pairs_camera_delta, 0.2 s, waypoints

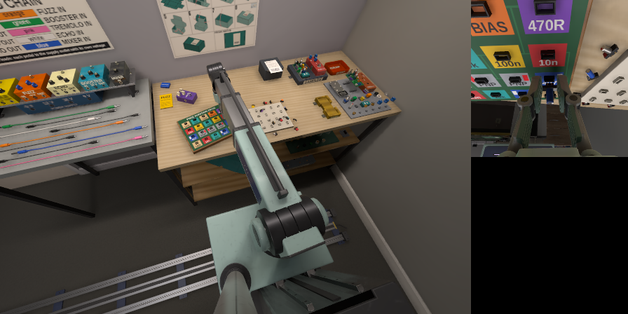R -48 -231 966, 20 75 62, 86 -44 25, 20. Base. Camera 790, 0 -49 -87

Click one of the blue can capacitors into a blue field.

position x=+0 y=+6 z=+6 rotation rx=-0.2 ry=+0.0 rz=+0.0 grip=-20
